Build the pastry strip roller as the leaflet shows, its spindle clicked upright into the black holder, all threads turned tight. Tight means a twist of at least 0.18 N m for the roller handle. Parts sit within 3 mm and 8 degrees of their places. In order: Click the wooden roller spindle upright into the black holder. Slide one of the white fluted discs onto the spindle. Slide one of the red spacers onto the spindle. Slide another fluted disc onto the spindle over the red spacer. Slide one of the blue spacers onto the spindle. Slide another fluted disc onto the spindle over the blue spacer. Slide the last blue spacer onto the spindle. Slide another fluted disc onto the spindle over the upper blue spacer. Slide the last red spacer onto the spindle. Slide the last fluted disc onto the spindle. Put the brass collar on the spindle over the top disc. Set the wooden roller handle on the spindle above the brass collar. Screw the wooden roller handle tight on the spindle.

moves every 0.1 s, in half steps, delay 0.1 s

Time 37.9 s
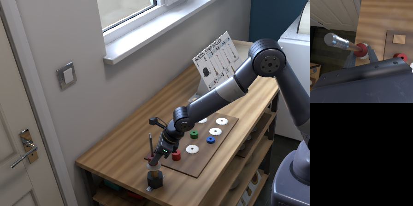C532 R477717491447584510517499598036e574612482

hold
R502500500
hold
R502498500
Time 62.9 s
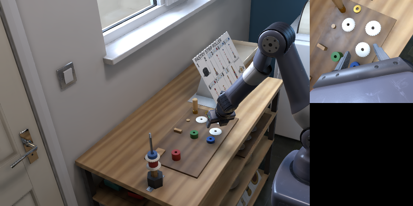C532 R548732565489584553598500520072e589609508

hold
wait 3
R500500498
hold
hold
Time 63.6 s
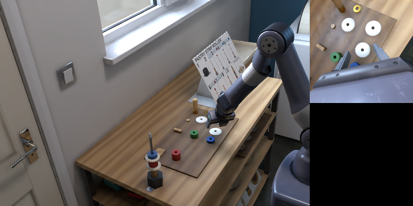C532 R548733565489584553598500520072e588610508

hold
R501508504
R500520508
R499532512500502500500
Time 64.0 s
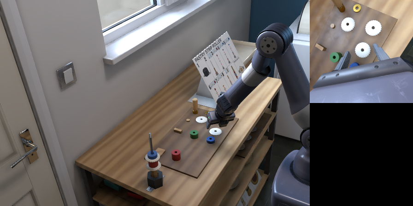C532 R548734565489584553598500520072e588610509

R497538514
R498532510
R501520504
R502510500
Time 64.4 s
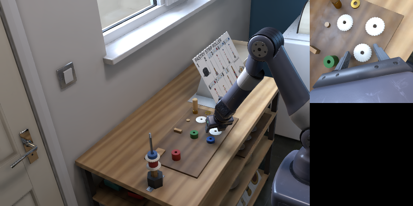C532 R548741568490584553598500519072e583615514

hold
hold
R500498500500500500460
R500498500500500500460
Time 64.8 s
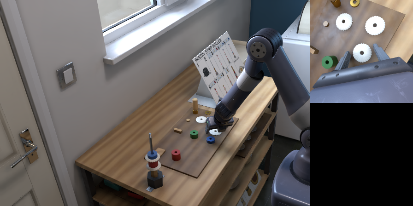C532 R548742568490584553598500519072e582616515

R500498498500500500460
R502498499500500500460
R502498500500500500490
R502500500500500502490
